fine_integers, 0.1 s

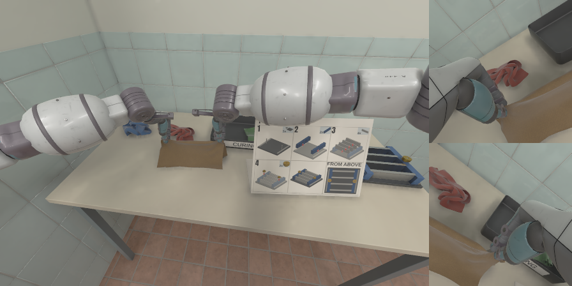R 792 44 133, 0 0 -100, 100 5 0, 0, tips 20 48 154, 35 56 153, 6 62 154. L 779 280 119, 0 0 -100, -100 -7 0, 0, tips 20 -47 154, 27 -64 155, 6 -62 155. Base. Head 6 40. Camera 211 8 588, 76 7 -64, 10 -100 0
79195,4413,13314,-21584,-22786,-47,0,1985,4839,15433,3511,5612,15274,644,6203,15408,77926,28016,11948,-22909,21425,5,0,2015,-4693,15409,2726,-6422,15522,642,-6216,15482,0,0,0,978,6994

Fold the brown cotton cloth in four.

76771,4376,14714,-21841,-22461,56,1,2442,8006,14157,2824,4488,14734,665,5454,15017,76001,28012,13848,-22716,21808,-8,0,2474,-7820,14203,2863,-4311,14661,693,-5335,15022,5,-1,-1,975,6995
